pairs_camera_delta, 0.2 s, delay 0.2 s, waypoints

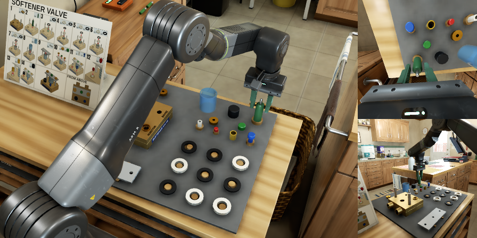R 252 -41 1124, 1 71 70, -90 -31 32, 36. Base. Camera 1677, -1 -71 -71

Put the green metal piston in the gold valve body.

position x=+0 y=+0 z=-1 rotation rx=+0.2 ry=+0.1 rz=-0.1 grip=-19 | base forward=+0 left=+0 turn_left=+0.0
